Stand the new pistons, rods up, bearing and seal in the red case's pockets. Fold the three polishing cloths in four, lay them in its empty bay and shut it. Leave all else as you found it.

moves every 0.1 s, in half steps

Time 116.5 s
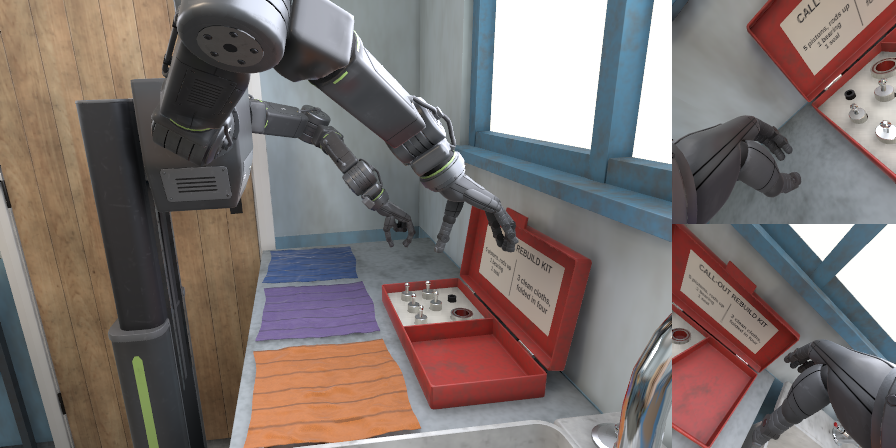C516 R549557412499600500600501510080t513490603i518589604m503590605r489590602l476588586e478479362 L537597531499600500400499491024t513479604i520442605m505442605r492466555l482467549e480521590

B451503500
L488494501 B447504500
B450504500
B461503499
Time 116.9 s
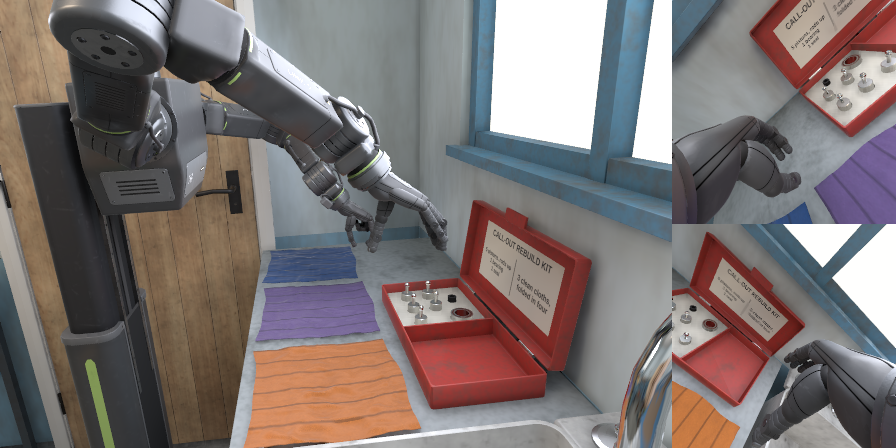C516 R526556412501600500600499510080t513490603i518589604m503590605r489590602l476588586e456479361 L515595530501600500400501491024t513479604i520442605m505442605r492466555l482467549e458521589

B476502499
hold
hold
hold
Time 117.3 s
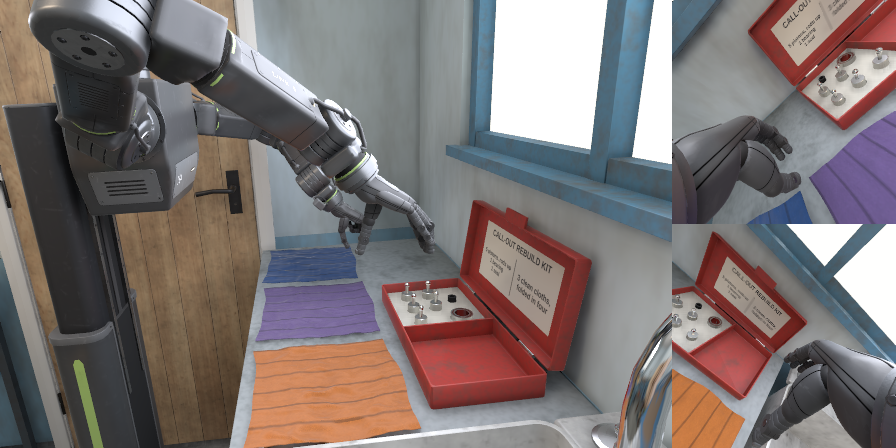C516 R522557412500600500600500509080t513490603i518589604m503590605r489590602l476588586e450478362 L511596530500600500400500491024t513479604i520442605m505442605r492466555l482467549e453521589

hold
hold
hold
hold
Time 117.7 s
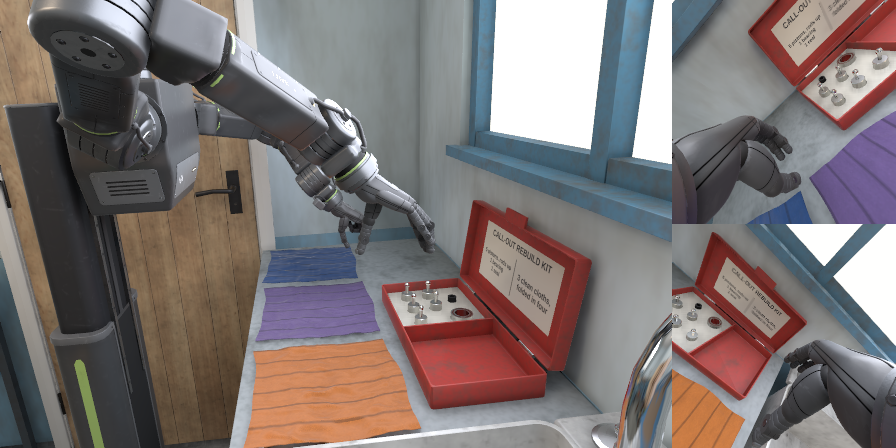C516 R521556411500600500600500509080t513490603i518589604m503590605r489590602l476588586e450479361 L510596530500600500400500491024t513479604i520442605m505442605r492466555l482467549e453521589

hold
hold
hold
hold
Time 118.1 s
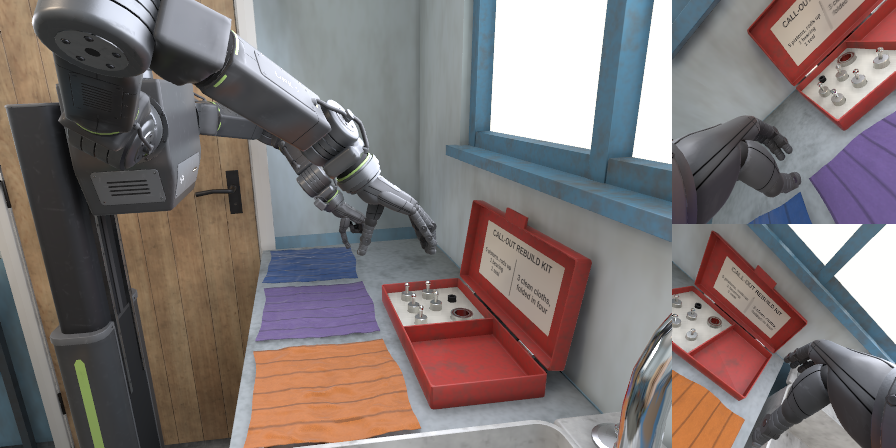C516 R522557412500600500600500509080t513490603i518589604m503590605r489590602l476588586e450479361 L511596530500600500400500491024t513479604i520442605m505442605r492466555l482467549e453521589

hold
hold
Lt500502501i500497501m500499501
Lt500510502i500489502m500493501r500502506l500500501
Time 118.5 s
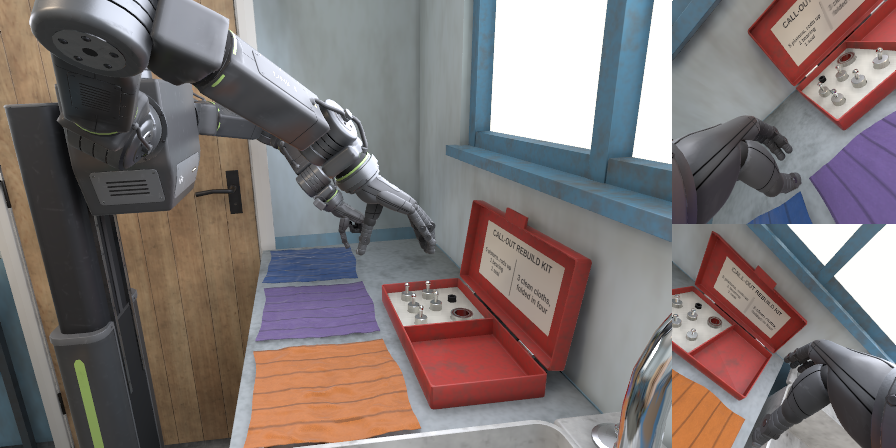C516 R522556412500600500600500509080t513490603i518589604m503590605r489590602l476588586e450479361 L510596530500600500400500491027t513481605i520440606m505441606r492466555l482467550e453521589

Lt500520501i499478501m500482502r499496527l501503515
Lt500526499i498477499m499476501r498471544l499488536
Lt500522497i498481497m498480500r497448537l495458537
Lm499485497r499451518l492448520
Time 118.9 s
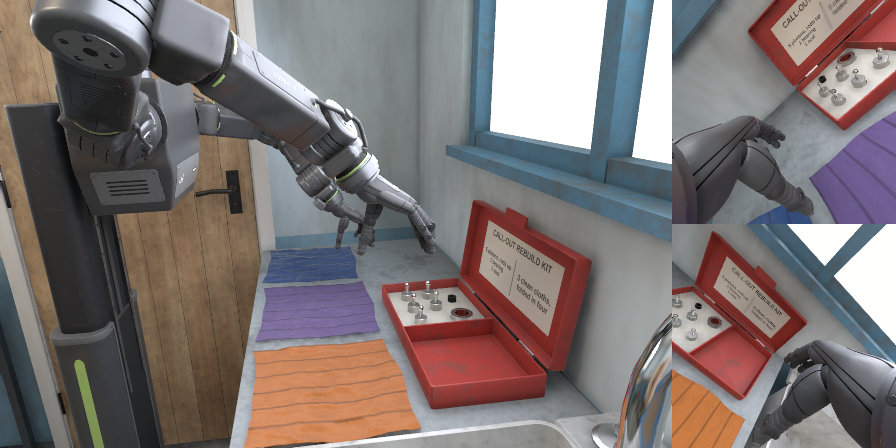C516 R522556412500600500600500509080t513490603i518589604m503590605r489590602l476588586e450479361 L510596530500600500400500491080t513508604i518414605m504416607r489429603l479442591e453521589

Lm499492498r500474502l496459500
Lr500489498l500484495
Lm500499500r500495499l501493496
R498498498
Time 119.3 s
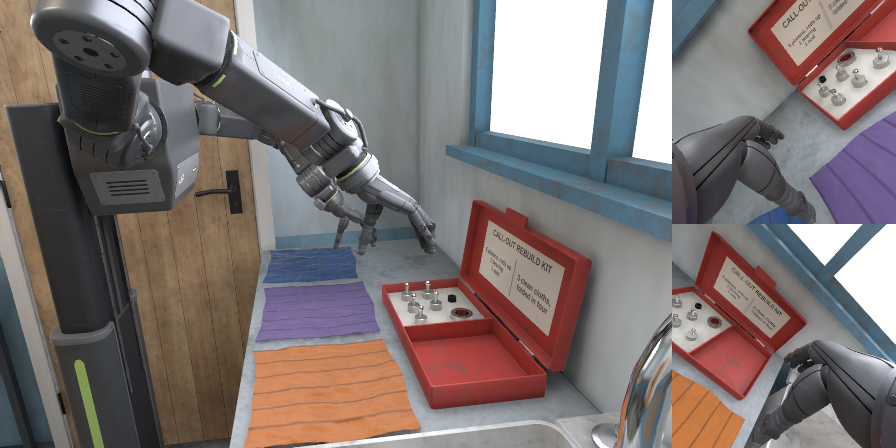C516 R522557412500600500600500509080t513490603i518589604m503590605r489590602l476588586e450479361 L510596530500600500400500491081t512511603i518412605m503410605r489411602l477416588e453521589

R497498486500506500500
R496500466502512500500
R495504444504522498500e471516477
R492508424508530498500e458524470 Ll499498499
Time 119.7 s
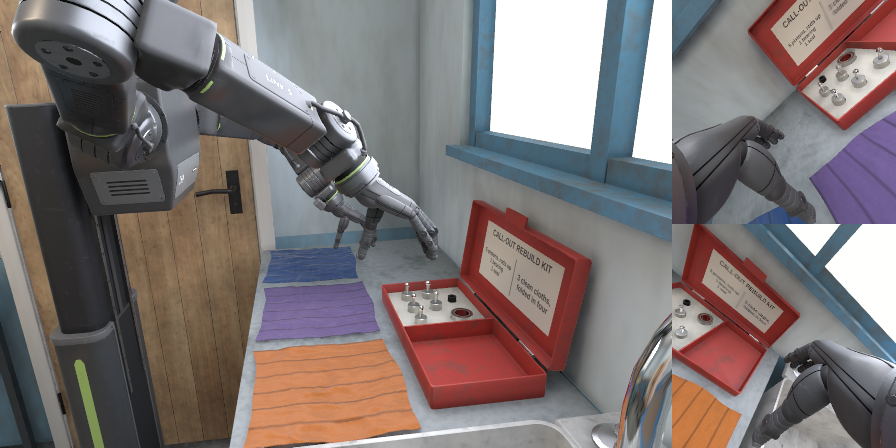C516 R521557405500600502600500501080t513490603i518589604m503590605r489590602l476588586e447480359 L510596530500600500400500491081t512511603i518412605m503410605r489410602l477414587e453521589

R485516411512538499500e448536465
R477530405516544501500e440552459
R469546409520548503500e438572457
R464566426524548507500e440590459
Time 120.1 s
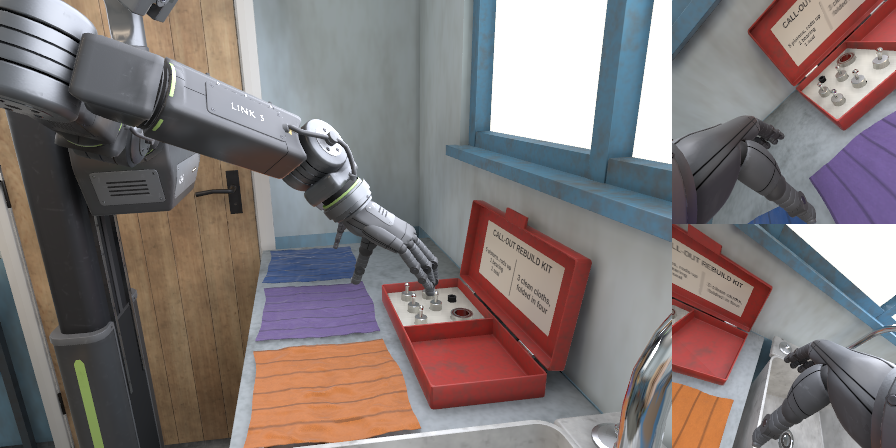C516 R518562390502599512597501476080t513490603i518589604m503590605r489590602l476588586e437489352 L510596530500600500400500491081t512511603i518412605m503410605r489410602l476412586e453521589

R462586456531546510500e450610467
R464604496535540512500e469630478
R470614544539532516500e492644492
R479616597539520518500e519656511
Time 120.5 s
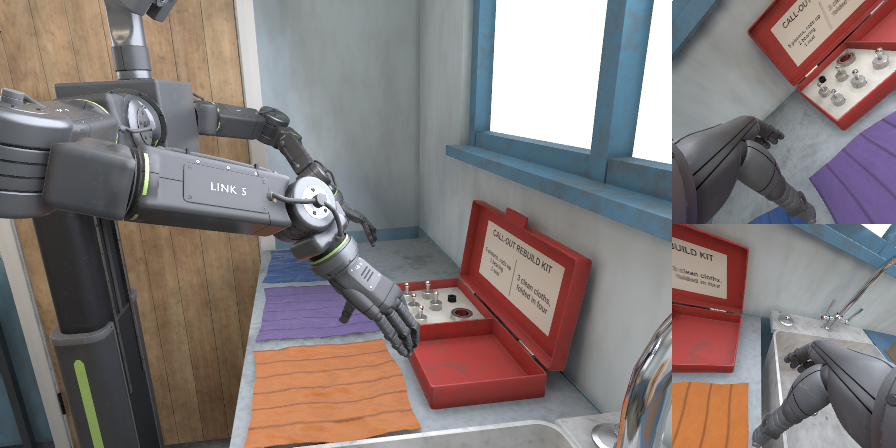C516 R512580390499594533588516456080t513490603i518589604m503590605r489590602l476588586e430508348 L510596530500600500400500491081t512511603i518412605m503410605r489410602l476412586e453521589

R490608651537508518500e550656531
R496592692533496518500e579642552
R498570720525484515500e606618571
R494546737517472511500e627588588
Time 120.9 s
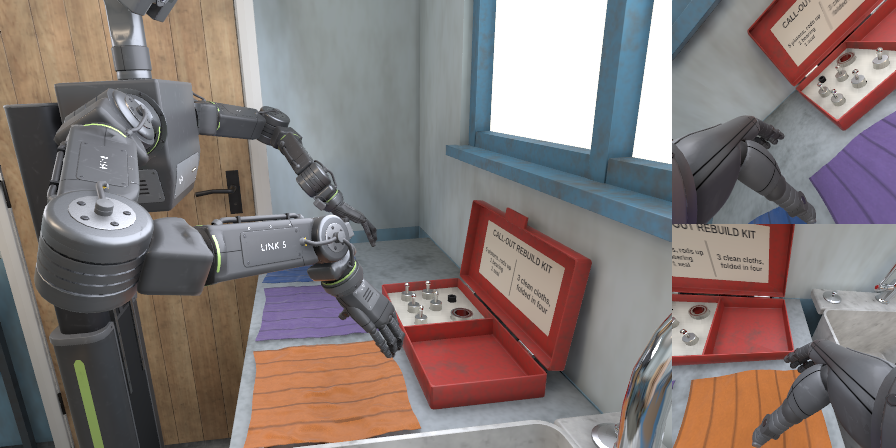C516 R512596423489586550587533463080t513490603i518589604m503590605r489590602l476588586e441533355 L510596530500600500400500491081t512511603i518412605m503410605r489410602l476412586e453521589

R488524735506462506500e639554601
R483506719494458500500e644524613
R478494693484456493500e642490617
R478490659475456485500e632462619
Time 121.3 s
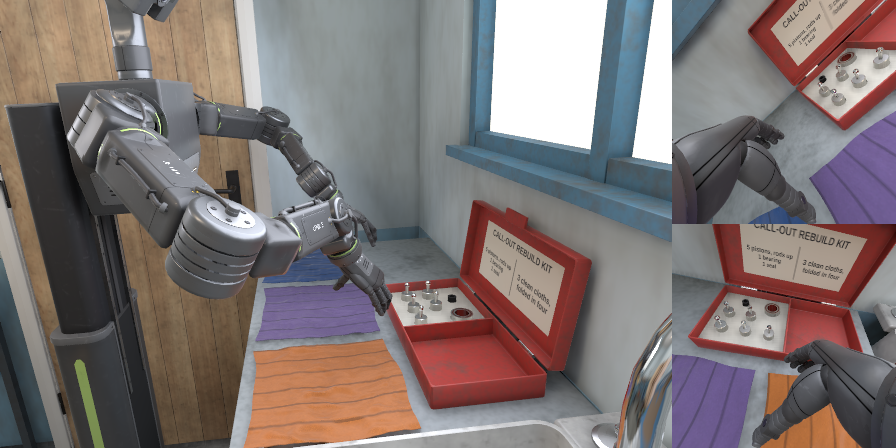C516 R509597460478588543593532484080t513490603i518589604m503590605r489590602l476588586e465540373 L510596530500600500400500491081t512511603i518412605m503410605r489410602l476412586e453521589

R480488623469458480500e616440616
R489488589465462474500e598426609
R499488560464466472500e579420600
R508488536464472470500e563418591
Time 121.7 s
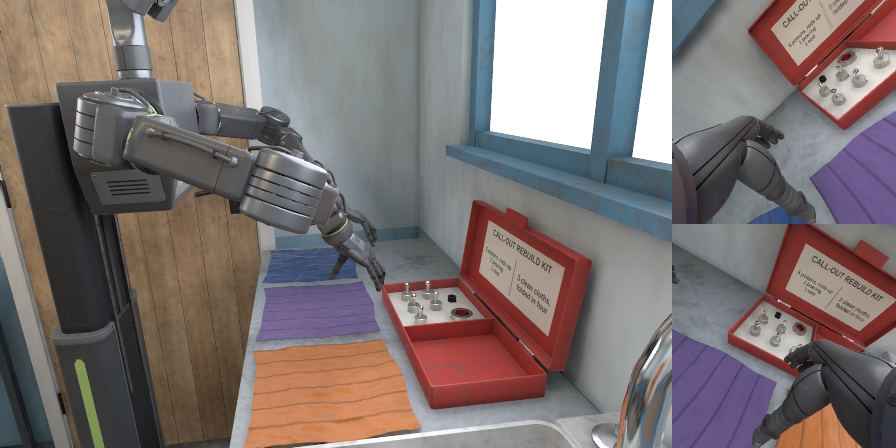C516 R508596474484597519599516500080t513490603i518589604m503590605r489590602l476588586e483529391 L510596530500600500400500491081t512511603i518412605m503410605r489410602l476412586e453521589

R515486517468478472500e546422578
R516486507473484473500e534432566
R516486501479488479500e520450547
R512490497485492485500e514462533
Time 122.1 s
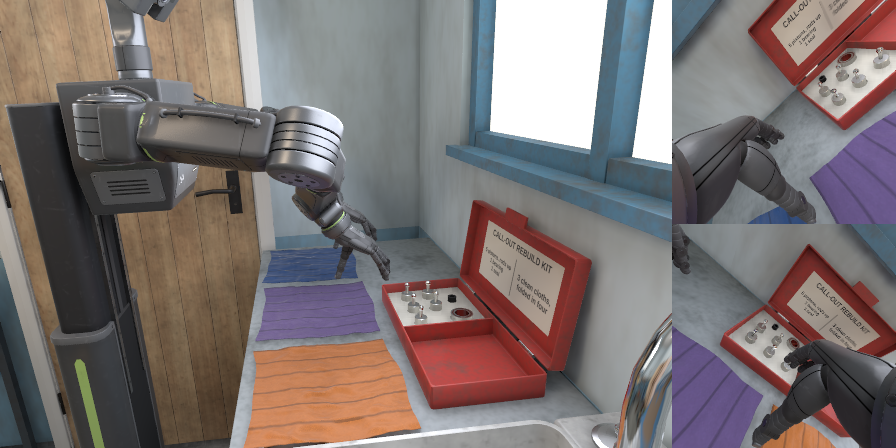C516 R512594476498600503600502508080t513490603i518589604m503590605r489590602l476588586e490517403 L510596530500600500400500491081t512511603i518412605m503410605r489410602l476412586e453521589

R508492496492496492500e507478520
Re502492508
hold
hold
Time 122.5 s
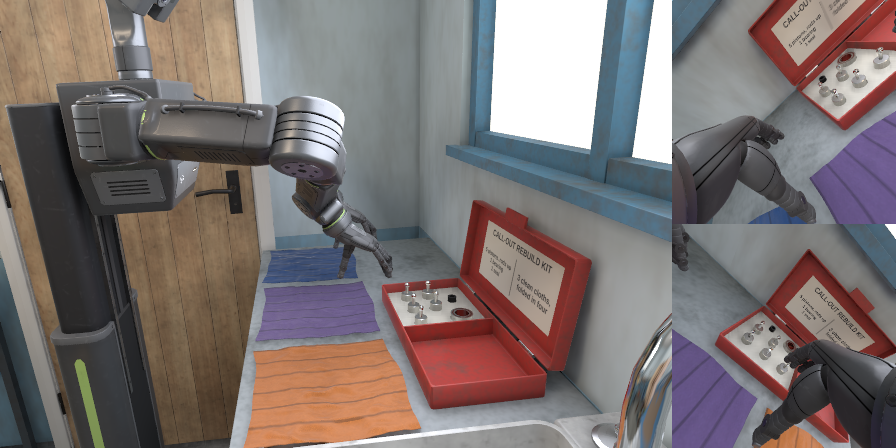C516 R513593475500600500600500510080t513490603i518589604m503590605r489590602l476588586e491514405 L510596530500600500400500491081t512511603i518412605m503410605r489410602l476412586e453521589

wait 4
R496500498
R496498498
hold
hold
hold
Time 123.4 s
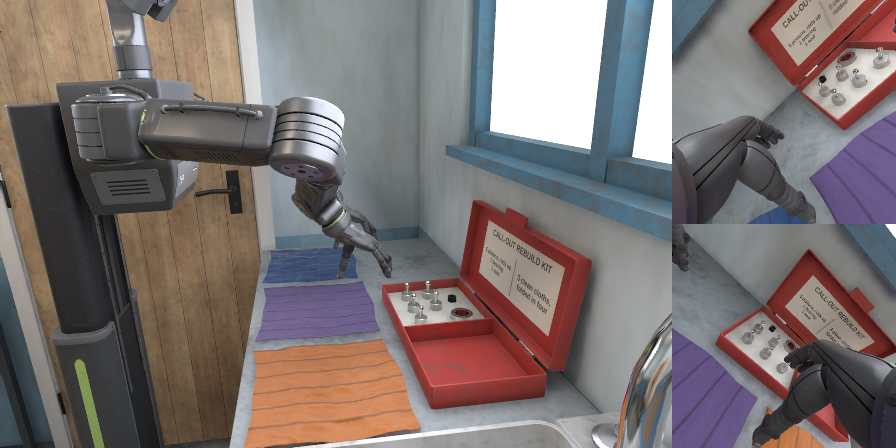C516 R513593475500600500600500510080t513490603i518589604m503590605r489590602l476588586e491514405 L510596530500600500400500491081t512511603i518412605m503410605r489410602l476412586e453521589

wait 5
R498508498t500502501i500498501m500497500r500497500l500498501 L498506498t500497501i500503501m500503500r500503500l500502501
R500520498t500508501i500492501m500492500r500492500l500494503 L498516498t500492502i500508501m500508500r500508500l500506503
R502536500t500511501i500488501m500488500r500488500l500492504 L498532500t500489501i500511500m500512500r500512500l500508504
R506548500t500512500i500488500m500488500r500488500 L500544500t500488500m500512500r500511500
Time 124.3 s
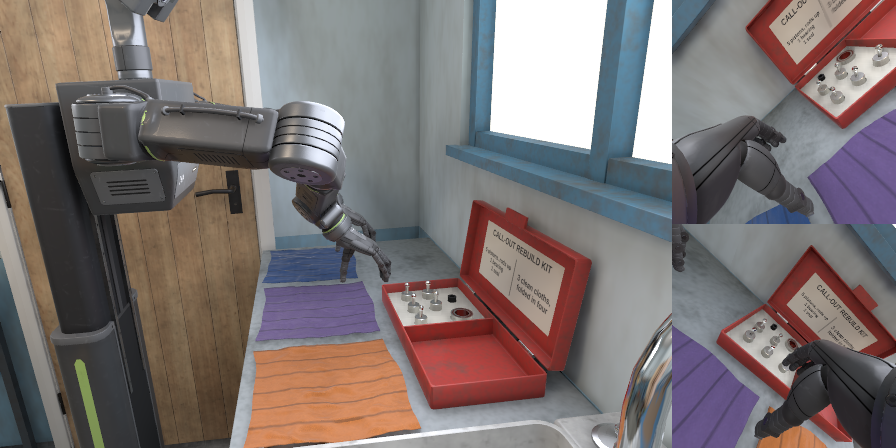C516 R513595475500600500600500510075t513495604i518583606m503584605r490584602l476584588e491516405 L510598530500600500400500491076t513506605i517419607m503416605r489416602l476416588e453523588

R506558502t500511500i500489500m500488500r500488500l501494503e499536518 L500554500t500490500i500505498m500512500r500511500l501506503
R506562502500500498500t500512500i500489500m500488500r500489500l501490502e499536520 L500556500t500489500i500507499m500512500r500512500l501509502
R504560500t500506500i500497500m500498500r500494500l500491501 L500554500t500494500i500505500m500505500r500505500l500511501
R504554500t501517498i500492499m500496499r500496500l500493500 L500550500t500496500i500506500m500504500r500505500l500504500
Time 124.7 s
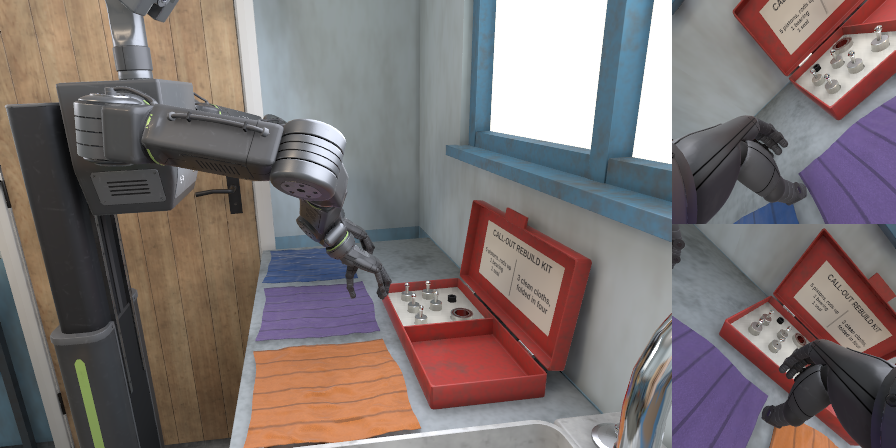C516 R514607476500600500600500510045t513510605i518568606m503569605r490568602l477571593e491523408 L511608531500600500400500491047t513491605i517430605m503432605r489432602l477429593e454528586

R502546500t500503500i500498500m500497500l500500499 L498544498t500496500i500505500r500502500l500500499
R500542498t500509499i500493500m500495500l500499500 L498538498i500502500l500501499
R500538498t499495500i500501500m500499500l500499500 L498534500t501484498i500507500m500505499l500502500e507516488
R498538498t500495500 L498532498t500499500i500501500m500501500e509514485
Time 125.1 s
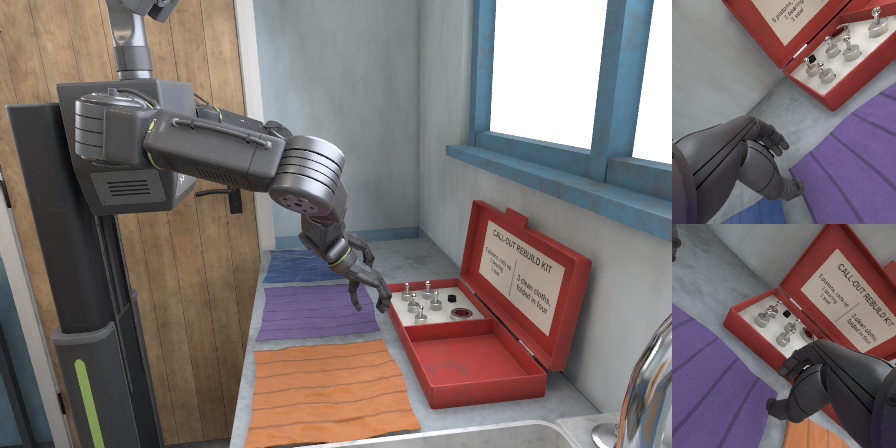C516 R515614476500600500600500510033t513518604i518563605m503565605r490566602l477568592e490528410 L511615531500600500400500491037t513484604i517435605m504435605r489433602l477432592e454532584

R498536500 L498532498
R498534498 L498532498
R498528498 L498526500m500499500
R498522498 L498518500
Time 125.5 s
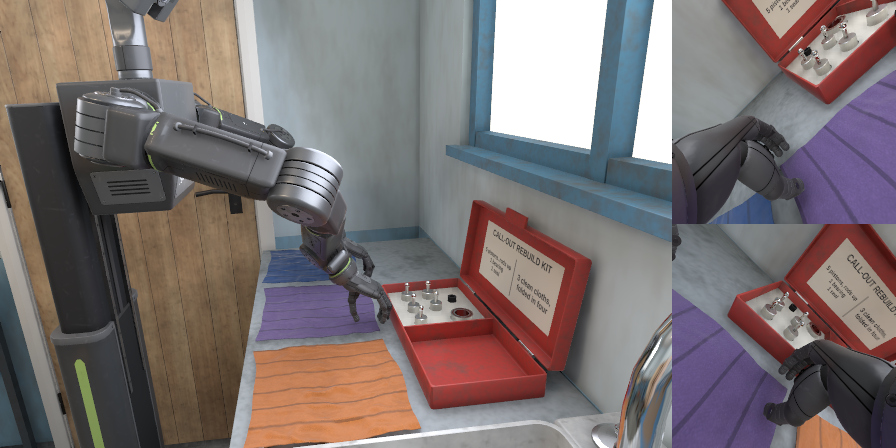C516 R515620476500600500600500510040t513513604i518565605m503566605r490566602l477568592e489532411 L511620530500600500400500491039t513486605i517435605m503435605r489433602l477432592e455534582

R500516500 L498514498
R498514500 L498512498
R498512498e501504510 L498510498
R498512498 L498510500
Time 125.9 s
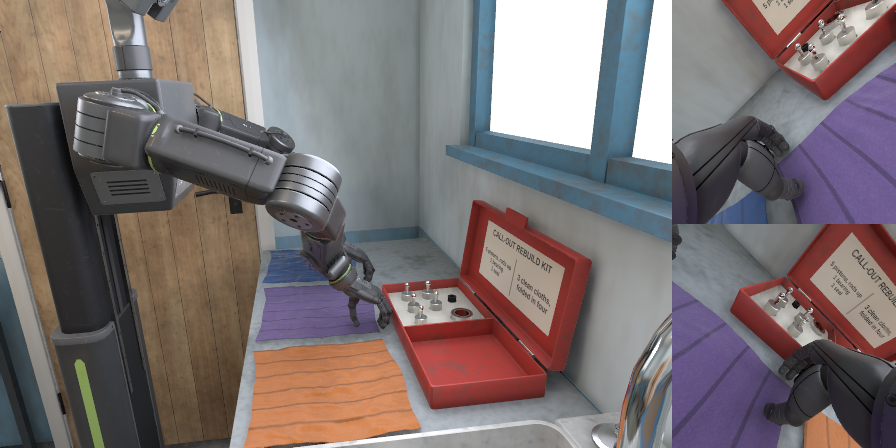C516 R515623476500600500600500510040t513513604i518565605m503566605r490566602l477568592e488534412 L511623531500600500400500491040t512487605i517435605m503434605r489433602l477432592e455536582

hold
hold
hold
R496500498t500502500i500498500m500498500r500497500l500498500 L496500498t500498500i500502500m500502500r500503500l500502500
R494500498t500505500m500499500r500494500l500494500 L494500498t500493499i500503500r500507500l500506500
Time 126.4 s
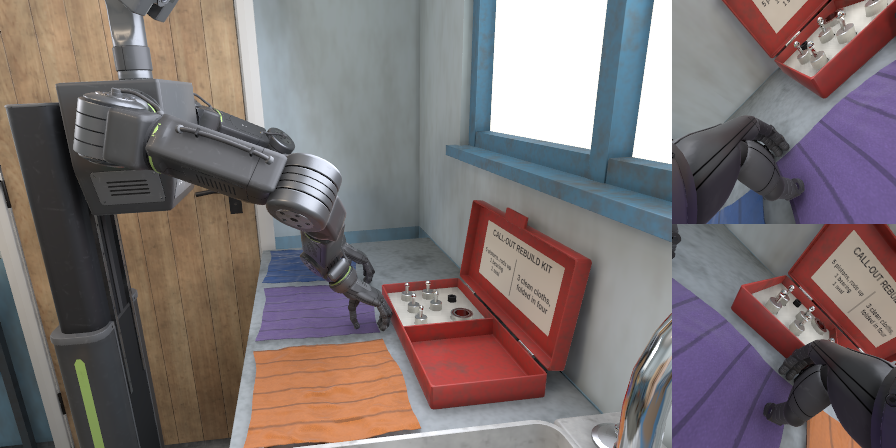C516 R515624476500600500600500510039t513513604i518565605m503566605r490566602l477567592e488534413 L511624531500600500400500491039t513486605i517435605m503435605r489434602l477432592e455537581

R492500498t501516498i500492499m500496500 L492500498t500498500i500502500m500502500r500502500l500501500
R492500498t500504500i500496500m500496500l500498500 L492500498t500496500i500502500r500505500l500505500
R494500498t500501500i500497500m500496500r500498500l500498500 L492500498t501484497i500509499m500505499l500505500
R494498498t500502500i500498500m500499500r500496500l500496500 L492500498t503472490i500516496m500509497r500504500
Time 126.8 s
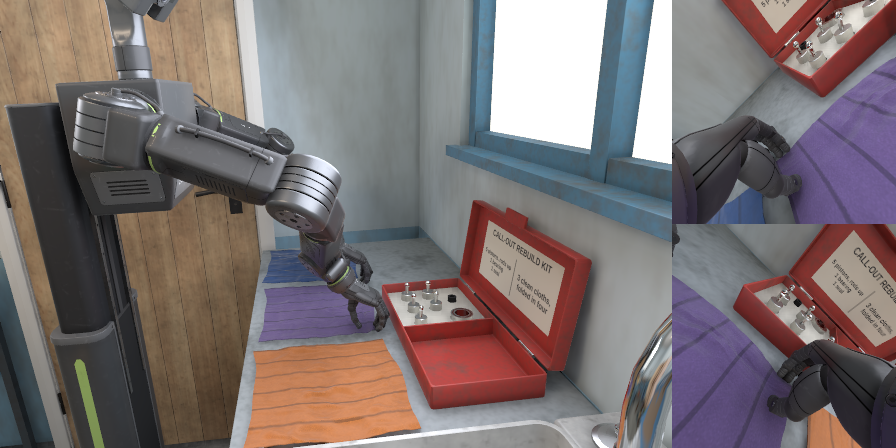C516 R514625476500600500600500510026t513521604i518560605m503561605r490560602l477562592e488535413 L510624530500600500400500491028t513479604i517440605m504438605r489440602l477439592e455537582

R492498498t501517496i500491498m500496499 L492498498t504468486i500518495m500511497r500504500l500504500
R492498498t503529489i499485496m500493498r500497500l500497500 L492498498t503478490i500514496m500510498r500505500l500505500
R492498498t503528487i499484495m500491497r500497500l500497500 L492498498t501487494m500507499r500506500l500505500
R492500496t502515493i500490497m500493498r500495500l500495500 L492498498t501488494i499513495m500506499r500506500l500505500
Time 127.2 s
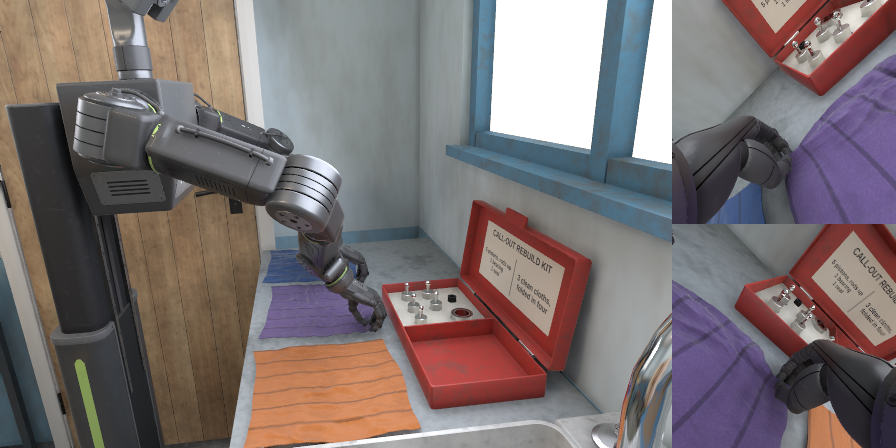C516 R513624475500600500600500510000t514540599i517551603m503554603r490556602l477558592e488535412 L508625530500600500400500491000t515458598i518448604m503449603r489446602l477444592e454537582

R492500496t502515493i500487496m500494499 L492498496t501487493i499515495m500506499r500505500l500505500
R492500498t502515492i500486495r500496500l500496500 L492498496r500504500l500504500
R492498498t502516491i499484494m500494499r500496500l500496500 Lt501486492i499516494m501505499l500503500
R492498498t502517491i499483494m500494499 L494498498t501484491i498517493m501505498r500503500l500503500
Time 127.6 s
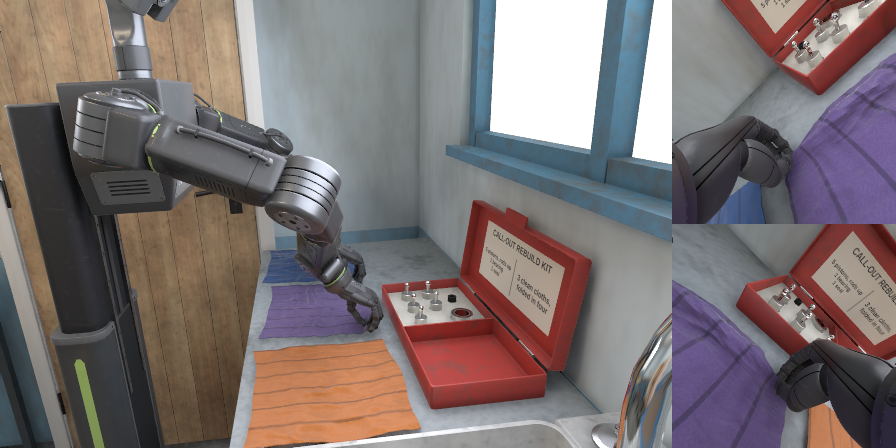C516 R512624475500600500600500510000t514541599i517552604m503551603r490551602l477552592e488535412 L507624530500600500400500491000t515458599i519449604m503453603r489452603l476450592e454537583

R492498498t502517490r500498500l500498500 L492500498m500505498
R492500498t503518490i500481493m501493498r500498500l500498500 L492500498t501483491i498518493l500502500
Rr500498500l500498500 Lr500501500
Rt503519489r500498500l500498500 Lt502483490m501505498r500502500l501502500
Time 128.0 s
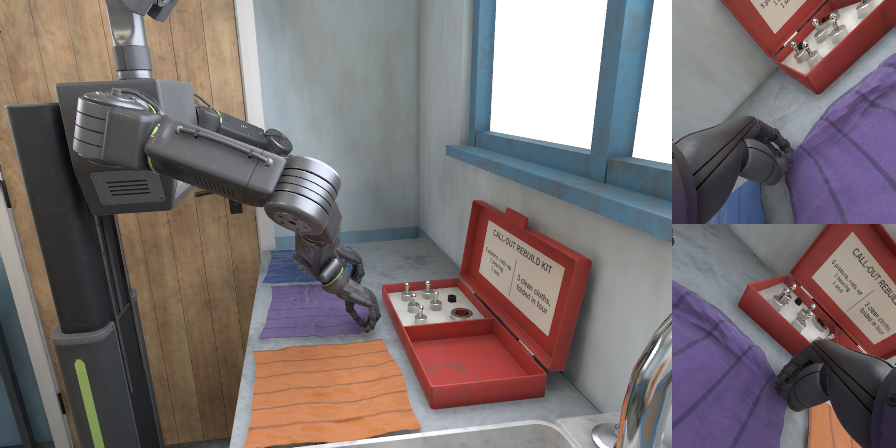C516 R511624475500600500600500510000t513541600i515552605m504550604r490548602l477549592e488535412 L507624530500600500400500491000t516457599i521449605m503455602r489454603l476452592e453537583

Ri502480492m500493497r500498500 Lt501483489i496519492m501505498
Rl500499500 Li495519492l500502500
Rt502520488 Lr500501500
Ri494485493m500492497r500499500l500498500 Lt501482489i493517493m500506498
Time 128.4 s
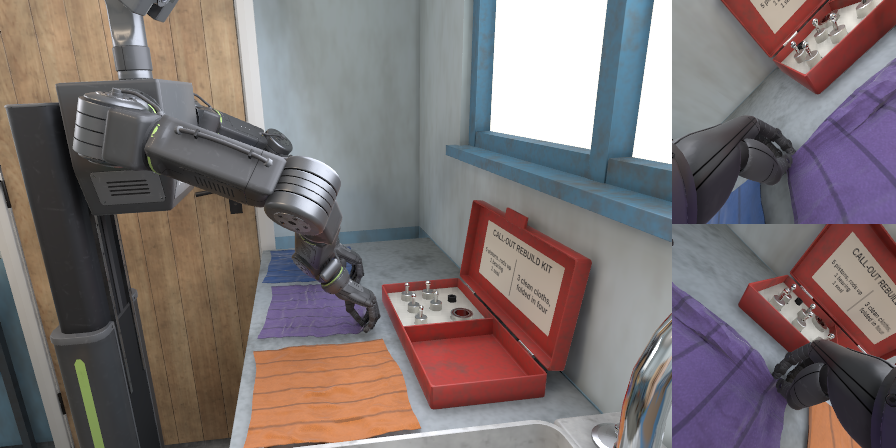C516 R511624475500600500600500510000t514543599i524546604m503550604r490546602l476548592e488535412 L507624530500600500400500491000t515456599i522451605m504455603r489456603l477455592e453537583

Rt503518489i493487494
Rr500499500 Li497518492r500501500
Ri494485494 Li499520491l500501500
Rt504518489m501491497r500499500 Lt503482489i500522491
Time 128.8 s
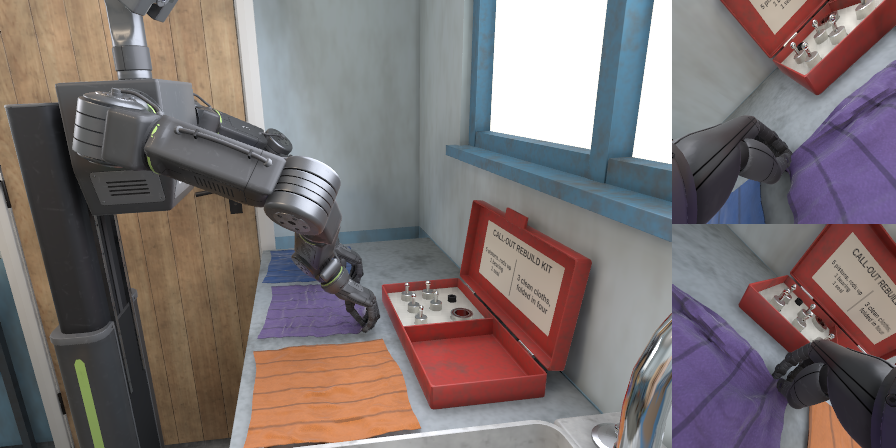C516 R510624475500600500600500510000t513544599i524546604m503550604r490545602l476546592e488535412 L507624530500600500400500491000t515454598i518448606m503457603r489457603l476455592e453537583

Rl500499500 Lm500505498r500501500
Rt503519488m501490496r500498500 Ll501501500
Rl501498500 Lr500502500
Ri492487494 Lt502485491i495520491m501503499l500502500
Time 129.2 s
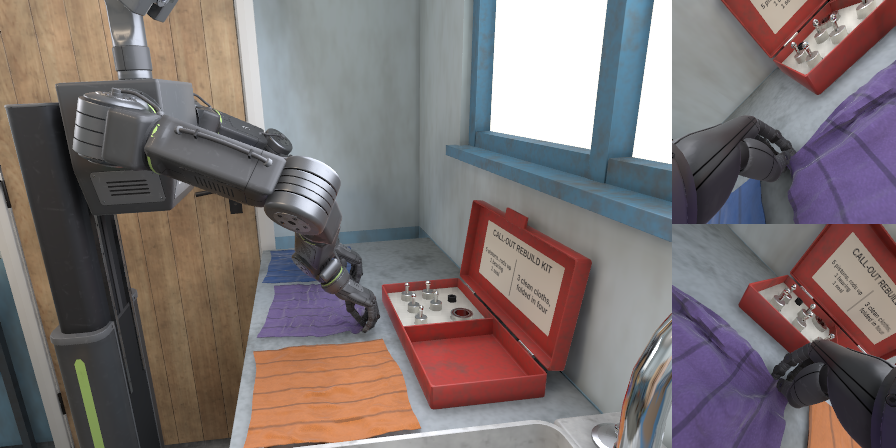C516 R510624475500600500600500510000t513544600i524544604m503550605r490543602l477545592e488535412 L507624530500600500400500491000t515452598i522451606m503460602r489458603l477456592e453537583

Rt504519488
Rt504519488i493485493m501490496 Li496522490
Ri496482492 Lm500504498
Rt505519488 L498502502t503486490i498524489r500501499
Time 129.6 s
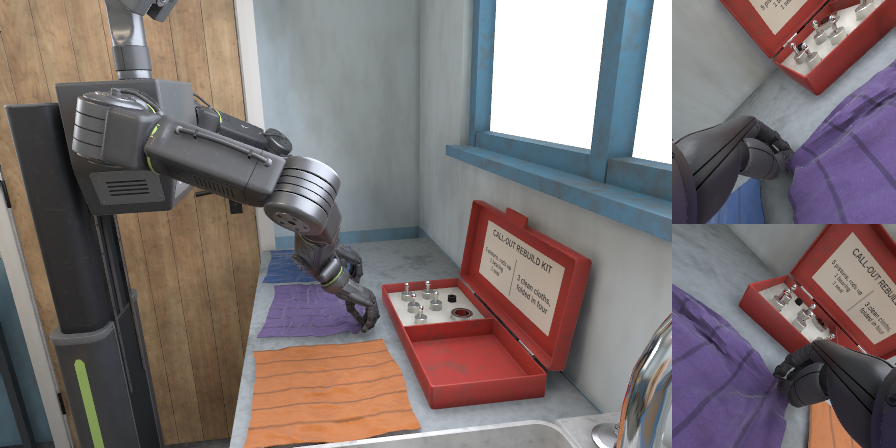C516 R510624475500600500600500510000t513545599i523546605m503550605r490543602l477544592e488535412 L506624530500600500400500491000t514450598i519449607m503458603r489459603l476458592e453537583

Rm501489495r500499500
Lr500501500
hold
Lm502505497
hold
